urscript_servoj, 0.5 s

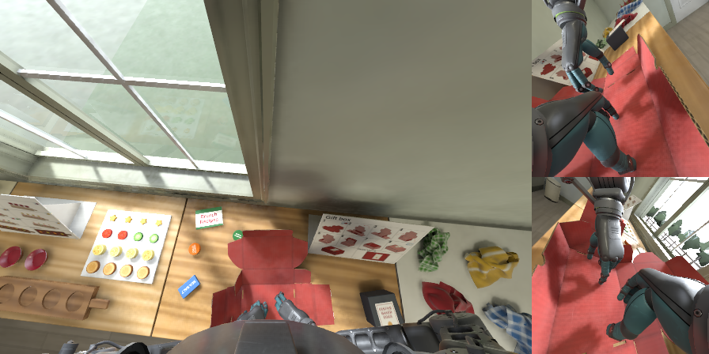R joints -5 45 -103 103 -62 -46 78, -21 -86 61, 9 -1 -100, 54 84 4, 48, tips 17 16 125, 20 78 126, 4 80 125, -12 81 121. L joints -22 35 -82 91 -66 -33 57, -45 46 16, 15 6 -99, -36 93 0, 51, tips 14 -2 124, 14 -93 125, 6 -44 74, -10 -40 66. Torso joints 675. Base. Head 0 69. Camera 216 0 963, 36 0 -93, 0 -100 0
servoj([-0.0810, 0.7885, -1.7961, 1.8047, -1.0904, -0.8055, 1.3576]) # right
rq_move(127) # right
set_thumb([0.017, 0.016, 0.125]) # right
set_index([0.020, 0.078, 0.126]) # right
set_middle([0.004, 0.080, 0.125]) # right
set_ring([-0.012, 0.081, 0.121]) # right
servoj([-0.3761, 0.6088, -1.4381, 1.5874, -1.1497, -0.5758, 0.9991]) # left
rq_move(119) # left
set_thumb([0.014, -0.002, 0.124]) # left
set_index([0.014, -0.093, 0.125]) # left
set_middle([0.006, -0.044, 0.074]) # left
set_ring([-0.010, -0.040, 0.066]) # left
set_torso([0.675])
set_base([0.000, 0.000, 0.0000])
set_head([0.0003, 1.1989])

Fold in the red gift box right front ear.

servoj([-0.4130, 0.7660, -1.8384, 1.6146, -1.6719, -1.4758, 2.0640]) # right
rq_move(118) # right
set_thumb([0.016, 0.013, 0.124]) # right
set_index([0.021, 0.080, 0.126]) # right
servoj([-0.3670, 0.6017, -1.4314, 1.5485, -1.1748, -0.5635, 1.0298]) # left
rq_move(121) # left
set_thumb([0.015, -0.002, 0.124]) # left
set_index([0.017, -0.091, 0.126]) # left
set_middle([0.007, -0.043, 0.074]) # left
set_ring([-0.010, -0.040, 0.067]) # left
set_base([0.000, 0.000, -0.0004])
set_head([0.0004, 1.1976])
